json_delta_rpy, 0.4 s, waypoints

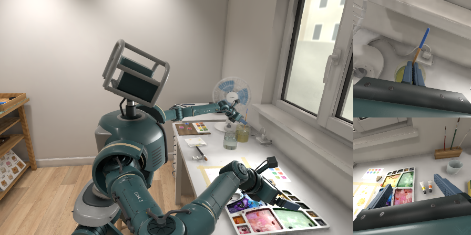R 534 -191 209, 81 30 -50, 34 -94 0, 110. L 628 638 129, 76 28 -59, 35 -94 0, 4. Base. Camera 222 -799 675, -3 94 -34, 100 4 2

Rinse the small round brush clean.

{"right": {"position": {"x": -0.5, "y": 0.2, "z": 0.0}}, "left": {"position": {"x": -20.5, "y": -10.7, "z": 0.4}, "rotation": {"roll": 0.2, "pitch": -0.2, "yaw": 0.1}, "grip": 0.00}, "base": {"forward": -0.1, "left": 0.0, "turn_left": 0.0}}
